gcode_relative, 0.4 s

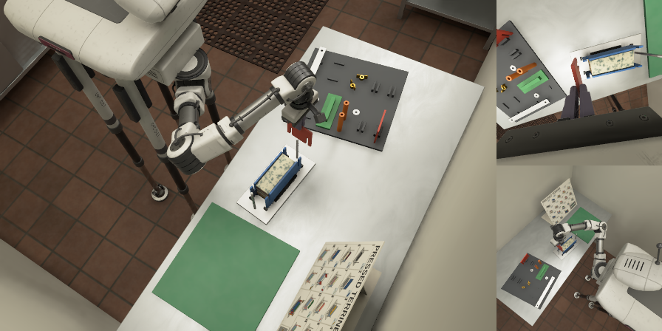R 632 12 255, 1 -1 -100, -14 -99 0, 5. Base. Camera 964 -615 1416, -30 33 -89, 85 53 -9

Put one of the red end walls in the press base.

G91 G1 X-13.9 Y-25.0 Z-51.9 A-0.2 B-0.1 C0.3 S0.1
